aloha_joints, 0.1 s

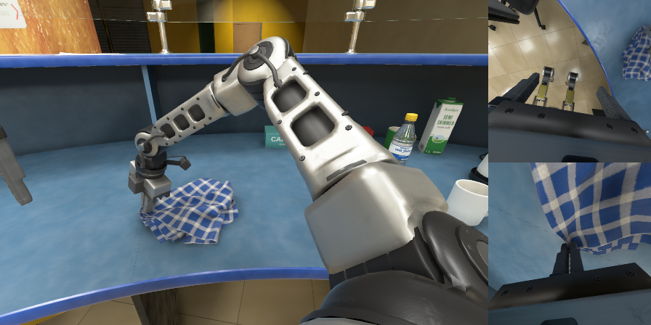R joints -59 143 29 80 -54 40 -65, 575 -302 35, 31 10 -95, -95 11 -30, 4. L joints 126 5 -95 75 -55 97 -109, 402 -32 272, 0 0 -100, 0 -100 0, 110. Torso joints 256. Camera 93 -74 408, 52 -72 -46, -81 -58 0
[2.194, 0.095, -1.659, 1.317, -0.963, 1.701, -1.906, 1.00, -1.024, 2.503, 0.505, 1.403, -0.941, 0.696, -1.133, 0.04, 0.256]

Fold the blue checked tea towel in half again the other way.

[2.194, 0.095, -1.659, 1.317, -0.963, 1.701, -1.906, 1.00, -1.074, 2.528, 0.578, 1.395, -0.943, 0.636, -1.224, 0.00, 0.256]
